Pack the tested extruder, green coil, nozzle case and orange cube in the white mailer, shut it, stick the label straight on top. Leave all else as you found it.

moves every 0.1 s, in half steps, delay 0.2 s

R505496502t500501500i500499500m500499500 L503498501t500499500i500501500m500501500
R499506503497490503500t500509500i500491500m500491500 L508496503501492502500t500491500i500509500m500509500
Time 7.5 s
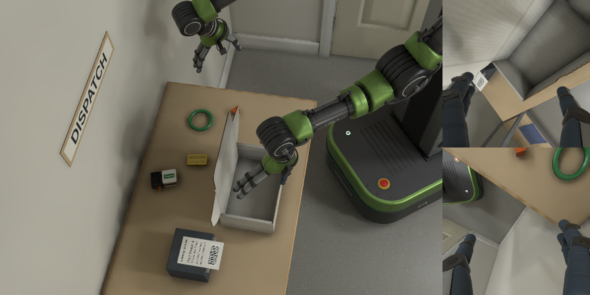C562 R458864522500600500410500456126t500425646i512574647m488574647e517778546 L489852404457588479579548539126t500575645i512426647m488426647e577789447

R488520503494476507500t500512500i500488500m500488500 L516490509503478503500t500488500i500512500m500512500
R481530507489454511500t500511500i500489500m500489500 L527484515506460504500t500489500i500511500m500511500
R478532511488434513500t500502500i500501500m500501500 L537476522509442507500t500489500i500511500m500511500
R489520522491416510500t500509501i500494501m500494501 L547470526512428508500t500489500i500511500m500511500
R504498531496406506500t500503500i500497500m500497500 L555464530514418509500t500489500i500511500m500511500
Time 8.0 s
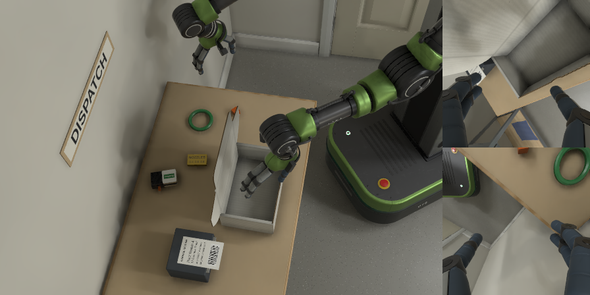C562 R454869523496600495421494439108t500437646i512562647m488562647e517778546 L492850406459587474569548553105t500562646i512440647m488440647e581793449

R522472539501404502500t500503499i500497499m500497499 L557462531516414509500t500489500i500511500m500511500
R543452543504406500500i500498499m500498499 L557462531516416509500t500489500i500511500m500511500
R557438546506408500500t500510501i500493501m500493501 L557462531516418509500t500495500i500504500m500504500
R565430550507406502500t500500499i500499500m500499500 L560462532518416508500t500493500i500506500m500506500
R568424553508400503500t500499500 L565458532521412509500t500498500i500503500m500503500
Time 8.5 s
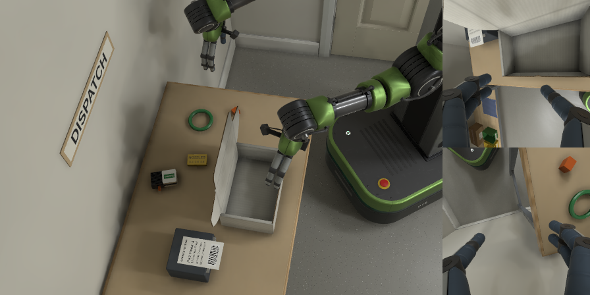C562 R458864529499600492475492404098t500442646i512557647m488557647e533795552 L503843411473589463525544586073t500546646i512455647m488455647e591801454

R568424553510400504500t500495499 L567456534523408508500t500497500
R566424551511404506500 L570454535524406507500t500486498i500511499m500511499
R558430544510418504500 L570452535525406509500t500498500i500502500m500502500
R549442537510434503500 L572452534527406509500t500491498i500508499m500508499
R533460523506458500500 L572450534527406509500t500505500i500497500m500497500
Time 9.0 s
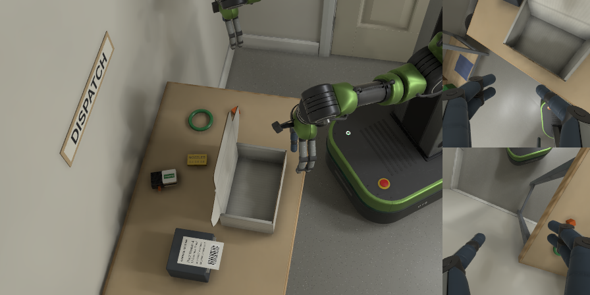C562 R471849540499600497540498408100t500441645i512558647m488558647e556808561 L516834418491593465464530589055t500536645i512463646m488463646e600806458

L572450534530406510500
R506492504502492499500 L569450533530406510500t500506501
R503498501 L569452533530408510500
L566454532528412510500
L564456531528418510500
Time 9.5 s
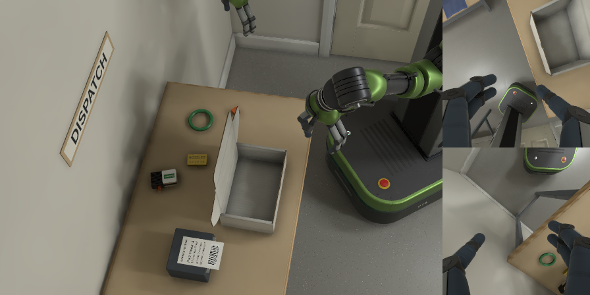C562 R475845542500600500557500418100t500441645i512558647m488558647e561810563 L532823425502599485412509546063t500541646i512461646m488461646e610810462

L553464526523432510500
L542472520518446508500
L527482513512466504500
hold
hold
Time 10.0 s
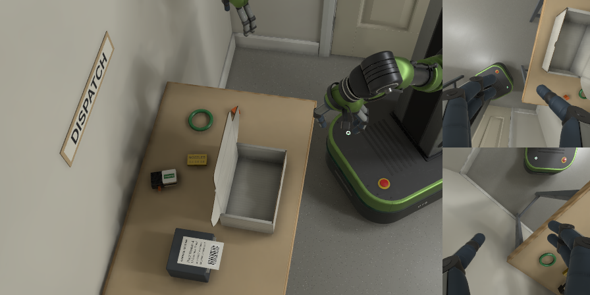C562 R475844542500600500557500417100t500441645i512558647m488558647e561810563 L540818430500600499400500509064t500541646i512461646m488461646e618812465

hold
hold
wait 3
R505498502 L505498502
hold
hold
